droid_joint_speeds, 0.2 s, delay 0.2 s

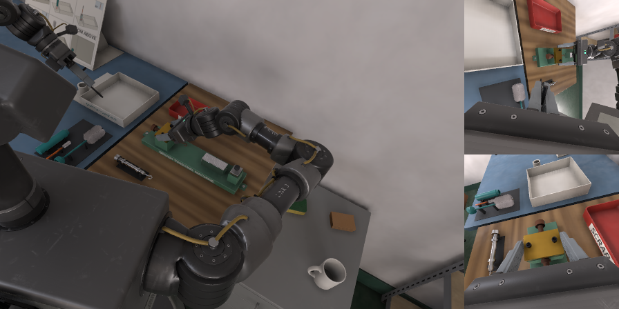R joints 77 33 -84 107 -42 -7 -98, 546 -11 83, 21 74 -64, 96 -28 0, 72. L joints 105 52 -100 95 -55 41 117, 550 239 201, -2 -71 -71, -51 -60 61, 5. Torso joints 648. Base. Camera -79 -260 790, 64 2 -76, 21 -96 16

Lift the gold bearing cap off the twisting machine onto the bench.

[0.04, 0.00, 0.02, 0.02, -0.03, 0.01, 0.04, 0.44, 0.00, 0.00, 0.00, 0.01, 0.00, 0.00, 0.00, 1.00, 0.000, 0.000, 0.000, 0.00]
